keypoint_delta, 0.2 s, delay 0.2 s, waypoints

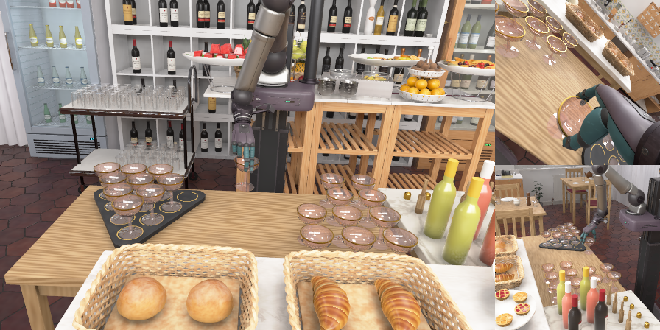R 17 486 1163, 0 100 -1, 11 -1 -99, 81, tips 14 -2 124, 24 99 126, 6 89 126, -10 42 56, -22 42 51. Base. Camera 639, 1 39 92, 100 -4 0

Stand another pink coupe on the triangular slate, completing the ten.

R393491500489500484513501520t501523501i499493502m500490499r500500500l500500500 B500500500
